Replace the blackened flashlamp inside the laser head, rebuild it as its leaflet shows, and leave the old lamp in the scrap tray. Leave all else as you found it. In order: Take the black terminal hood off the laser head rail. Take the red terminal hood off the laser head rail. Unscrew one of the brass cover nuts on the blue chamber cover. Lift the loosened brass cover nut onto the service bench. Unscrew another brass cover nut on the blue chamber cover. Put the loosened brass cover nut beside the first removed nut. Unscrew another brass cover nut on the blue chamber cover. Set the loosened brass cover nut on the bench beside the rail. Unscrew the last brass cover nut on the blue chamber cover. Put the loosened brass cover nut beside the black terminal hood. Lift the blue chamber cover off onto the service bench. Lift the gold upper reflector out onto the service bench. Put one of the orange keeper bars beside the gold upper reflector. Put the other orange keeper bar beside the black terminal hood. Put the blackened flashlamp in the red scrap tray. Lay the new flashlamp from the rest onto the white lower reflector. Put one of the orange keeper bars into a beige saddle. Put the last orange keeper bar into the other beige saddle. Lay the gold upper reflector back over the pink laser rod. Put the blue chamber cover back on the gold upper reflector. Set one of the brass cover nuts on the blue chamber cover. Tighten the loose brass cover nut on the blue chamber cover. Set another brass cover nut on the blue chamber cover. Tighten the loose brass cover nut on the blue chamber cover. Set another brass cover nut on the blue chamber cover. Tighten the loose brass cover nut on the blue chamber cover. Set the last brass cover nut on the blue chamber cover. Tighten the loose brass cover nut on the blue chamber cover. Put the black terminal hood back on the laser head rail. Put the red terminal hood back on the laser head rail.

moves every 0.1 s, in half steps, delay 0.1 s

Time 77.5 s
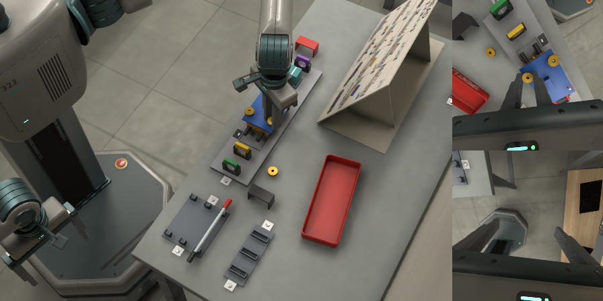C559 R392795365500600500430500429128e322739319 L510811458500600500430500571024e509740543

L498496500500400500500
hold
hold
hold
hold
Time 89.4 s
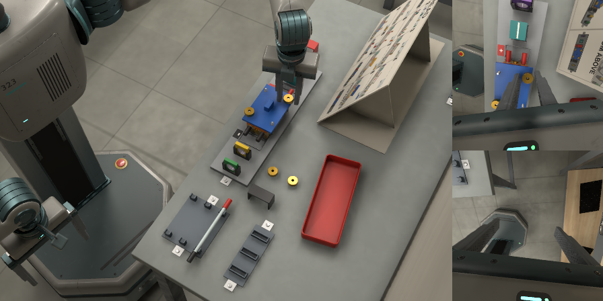C559 R392795365500600500430500429128e322739319 L522813476500600500593500464034e503747559

L496498500500652498500e502498494
L498498500500652498500
L498498500500652500500
L498498500500652500500
L498498500500652500500e502500496
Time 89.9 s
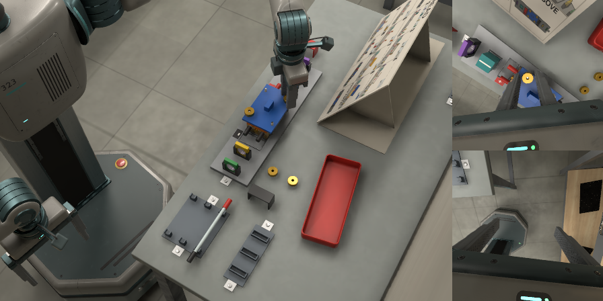C559 R392795365500600500430500429128e322740319 L521813476500600500503500400034e503747559

L498498500500652500500
L498496500500652500500
L496496500500650500500
L496496500500592500500e500496500
L496498500500500500500
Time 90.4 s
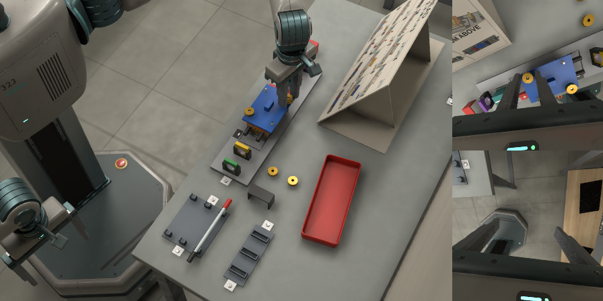C559 R392795365500600500430500429128e322739319 L521812476500600500417500445034e503747559

L498498500500416500479
L498498500500368500500
L498498502500352500500
L498498500500348500500e502498496
L498498500500348500500
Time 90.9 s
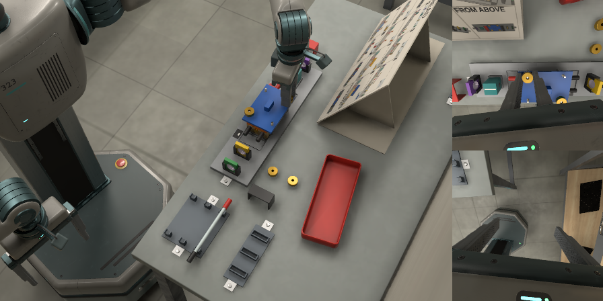C559 R392795365500600500430500429128e322739319 L521812476500600500479500402024e503747559

L498498500500348498500
L498498500500348500500
L498498500500348500500e502494494
L498498500500348500500
L498498500500348500500
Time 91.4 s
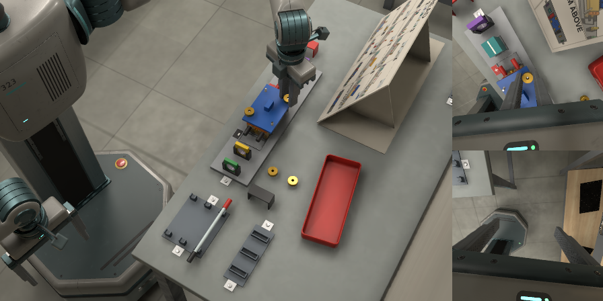C559 R392795365500600500430500429128e322740319 L521812476500600500575500434024e503746559

L498498500500348500500
L498498500500348500500
L498498500500348500500e502498496
L498498500500348500500
L498498500500348500500
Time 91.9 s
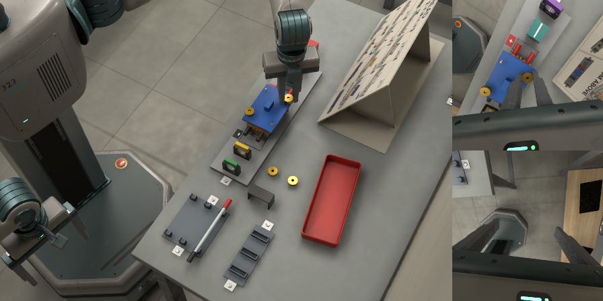C559 R392795365500600500430500429128e322739319 L521812476500600500594500535024e503746559

L498498500500348500500
L498498500500348500500e502498496
L498498500500348500500
L498498500500348500500
L498498500500348500500
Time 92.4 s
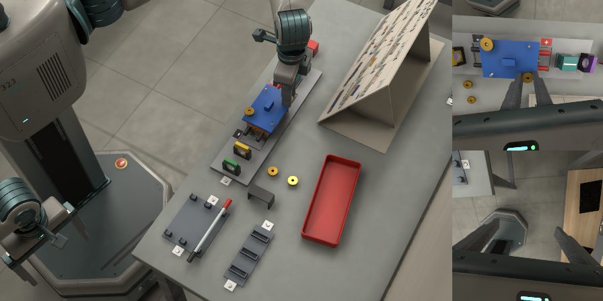C559 R392795365500600500430500429128e322739319 L521812476500600500515500599024e503746559

L498498500500348500500e500496500
L498498500500348500500
L498498500500348500500
L498498500500370500500
L498498500500414500500
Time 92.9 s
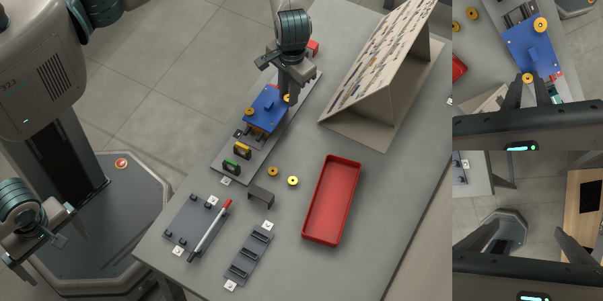C559 R392795365500600500430500429128e322740319 L521812476500600500422500562024e503746559

hold
hold
hold
hold
L498498500500546500510
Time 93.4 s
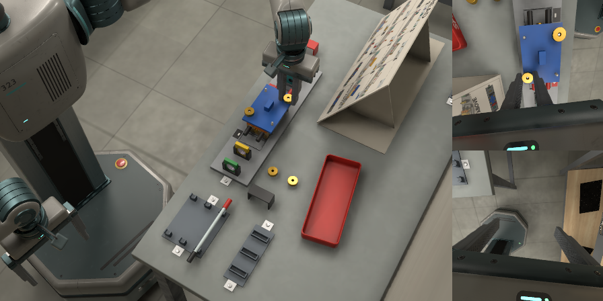C559 R392795365500600500430500429128e322740319 L521812476500600500412500547024e503746559

L498498500500594500509e502496496
L496498500500634500500
L496498500500648500500
L496498500500652500500
L498498502500652500500e502500496
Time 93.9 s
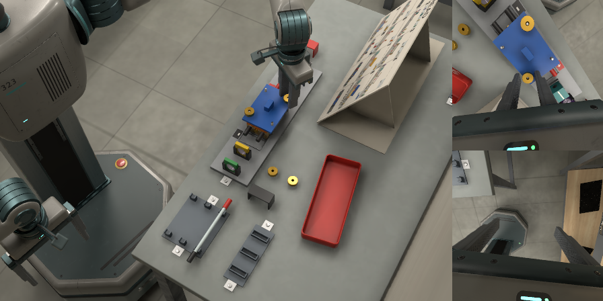C559 R392795365500600500430500429128e322739319 L521812476500600500474500597033e503746559

L498496502500652500500
L498498502500652500500
L498498500500652500500
L498498500500652500500e502498496
L498498500500652500500
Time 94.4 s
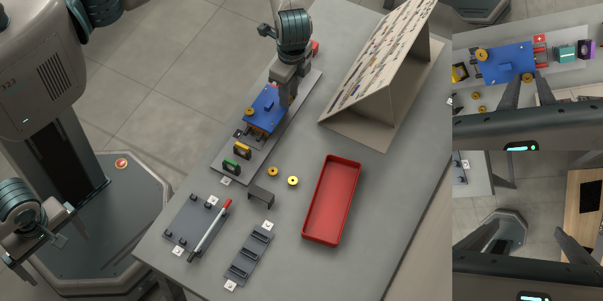C559 R392795365500600500430500429128e322739319 L521812476499600500572501569033e503746559

L498496500500652498500
L496498500500652498500
L496498500500652498500e502500496
L498498500500652500500
L498498500500652500500
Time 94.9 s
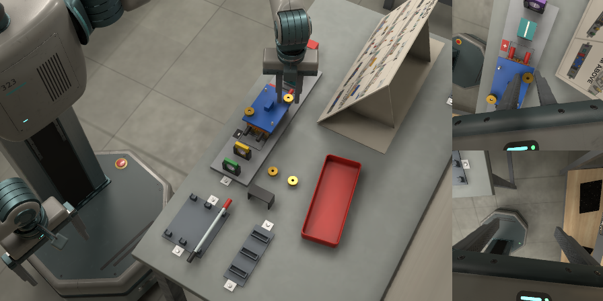C559 R392795365500600500430500429128e322739319 L521812476500600500595500470033e503746559

L498498500500652500500
L498498500500652498500e502496494
L498496500500652498500
L498496500500652498500
L496498502500652500500
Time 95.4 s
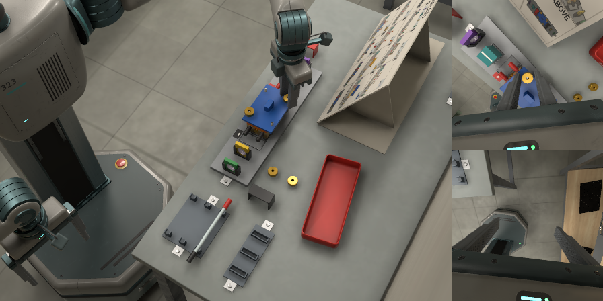C559 R392795365500600500430500429128e322739319 L521812476500600500520500402033e503746559

L498498502500652500500
L498498502500650500500e500496498
L498498500500650500500
L498498500500646500500
L498498500500576500500
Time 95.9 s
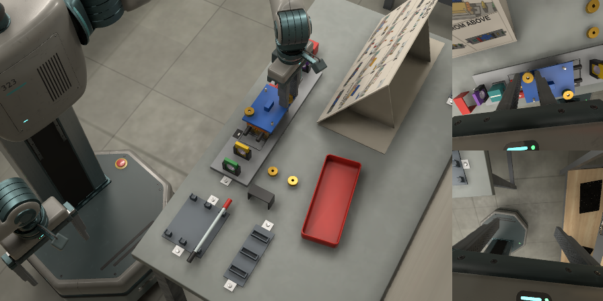C559 R392795365500600500430500429128e322740319 L521812476500600500424500435033e503746559

L498496500500484500480
L498496500500402500500
L498498500500362500500
L498498500500350500500e502496496
L498498500500348500500
